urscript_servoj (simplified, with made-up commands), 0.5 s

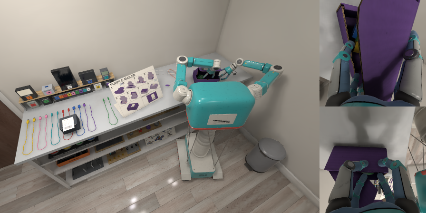R joints 82 76 -73 108 -57 55 85, 472 -194 75, 5 63 -78, -71 57 41, 34, tips 0 -23 123, 25 0 123, 0 25 124, -28 0 124. L joints 108 20 -74 99 65 -95 -36, 468 -58 129, 62 -1 -79, 58 69 44, 126, tips 0 88 115, 61 0 127, 0 -61 127, -77 0 116. Torso joints 296. Base. Camera -757 461 973, 68 -3 -73, -4 -100 0
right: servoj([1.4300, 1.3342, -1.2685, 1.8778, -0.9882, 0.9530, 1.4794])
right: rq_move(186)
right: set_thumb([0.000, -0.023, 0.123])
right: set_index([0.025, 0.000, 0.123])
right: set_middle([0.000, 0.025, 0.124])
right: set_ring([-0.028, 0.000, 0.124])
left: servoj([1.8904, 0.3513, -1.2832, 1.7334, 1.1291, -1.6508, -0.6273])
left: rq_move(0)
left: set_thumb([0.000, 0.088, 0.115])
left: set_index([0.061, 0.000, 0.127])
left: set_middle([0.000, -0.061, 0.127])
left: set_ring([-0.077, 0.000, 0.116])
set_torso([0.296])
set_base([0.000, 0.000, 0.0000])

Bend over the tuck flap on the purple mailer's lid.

right: servoj([1.4276, 1.3282, -1.2828, 1.8834, -1.0147, 0.9478, 1.4855])
right: rq_move(217)
right: set_index([0.026, 0.000, 0.123])
right: set_middle([0.000, 0.017, 0.123])
right: set_ring([-0.031, 0.000, 0.124])
left: servoj([1.8928, 0.3449, -1.1828, 1.6346, 1.3342, -1.6957, -0.7199])
left: set_ring([-0.079, 0.000, 0.115])
set_base([0.000, 0.000, -0.0001])
